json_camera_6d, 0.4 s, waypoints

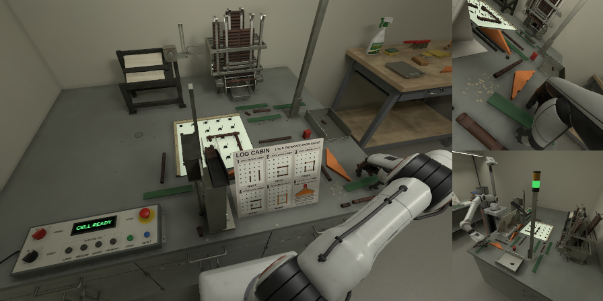R 654 140 989, 0 69 73, -34 -69 64, 34, tips 21 29 177, 21 106 178, 9 62 104, -14 57 92, -31 57 81. Base. Head -12 47. Camera 1642, 0 -68 -73
{"arm": {"position": [0.654, 0.140, 0.989], "rotation": [-0.941, 0.246, -0.233, -0.339, -0.686, 0.644], "gripper": 0.034, "thumb": [0.021, 0.029, 0.177], "index": [0.021, 0.106, 0.178], "middle": [0.009, 0.062, 0.104], "ring": [-0.014, 0.057, 0.092], "little": [-0.031, 0.057, 0.081]}, "base": [0.000, 0.000, 0.000], "head": [-0.208, 0.821]}

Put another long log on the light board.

{"arm": {"position": [0.654, 0.138, 0.988], "rotation": [-0.941, 0.246, -0.233, -0.339, -0.686, 0.644], "gripper": 0.032, "thumb": [0.021, 0.029, 0.177], "index": [0.021, 0.103, 0.178], "middle": [0.009, 0.062, 0.105], "ring": [-0.014, 0.058, 0.093], "little": [-0.030, 0.056, 0.083]}, "base": [0.000, 0.000, 0.000], "head": [-0.205, 0.819]}
